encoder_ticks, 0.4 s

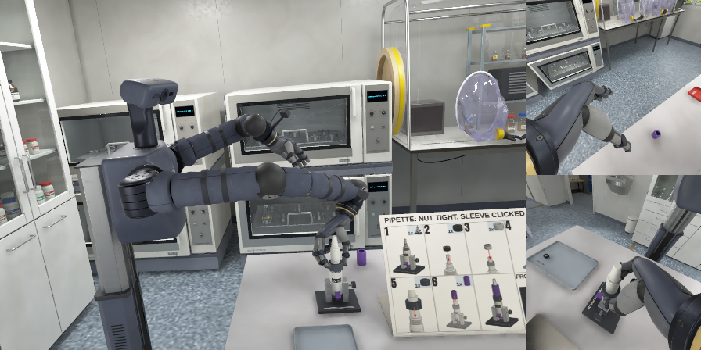R joints 94 8 -125 44 -66 115 34, 570 -241 1029, 3 -47 -88, -100 -6 0, 32, tips 15 23 124, 23 70 125, 6 70 124, -10 41 63, -21 39 57. L joints 105 23 -84 110 61 -115 153, 545 71 1243, 49 -23 -84, -42 -91 0, 96, tips 15 12 123, 21 -106 124, 4 -106 125, -13 -107 122, -28 -104 102. Torso joints 776. Base. Camera 326 -1211 1554, 6 97 -25, 99 -9 -8
3120,2144,625,2543,1296,3358,2440,32,15,23,124,23,70,125,6,70,124,-10,41,63,-21,39,57,3245,2305,1093,3304,2746,734,3786,96,15,12,123,21,-106,124,4,-106,125,-13,-107,122,-28,-104,102,776,0,0,2048

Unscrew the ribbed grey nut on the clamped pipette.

3209,2208,595,2860,1139,3243,2312,17,17,45,118,22,58,122,6,60,122,-10,41,59,-21,40,54,3246,2303,1093,3304,2747,734,3786,96,15,12,123,21,-106,124,4,-106,125,-13,-107,122,-28,-104,102,776,0,0,2048
